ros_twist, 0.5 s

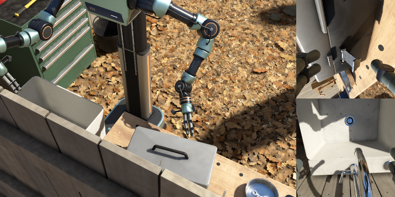R 657 -236 1205, 0 0 -100, 0 100 0, 126, tips 0 -75 146, 12 74 147, -12 74 147. L 348 625 1006, 71 55 -44, -50 -4 -86, 75, tips 0 47 146, 12 -45 147, -12 -46 147. Camera 1220 936 2376, -54 -34 -77, -50 86 -3

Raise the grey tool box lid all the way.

right_twist: {linear: {x: 0.000, y: 0.000, z: 0.000}, angular: {x: 0.00, y: 0.00, z: 0.00}}
right_gripper: {position: 0.126}
right_thumb: {thumb_x: 0.000, thumb_y: 0.000, thumb_z: 0.000}
right_index: {index_x: 0.000, index_y: 0.000, index_z: 0.000}
right_middle: {middle_x: 0.000, middle_y: 0.000, middle_z: 0.000}
left_twist: {linear: {x: 0.098, y: -0.086, z: 0.056}, angular: {x: -0.35, y: -0.25, z: 0.52}}
left_gripper: {position: 0.076}
left_thumb: {thumb_x: 0.000, thumb_y: 0.000, thumb_z: 0.000}
left_index: {index_x: 0.000, index_y: 0.000, index_z: 0.000}
left_middle: {middle_x: 0.000, middle_y: 0.000, middle_z: 0.000}
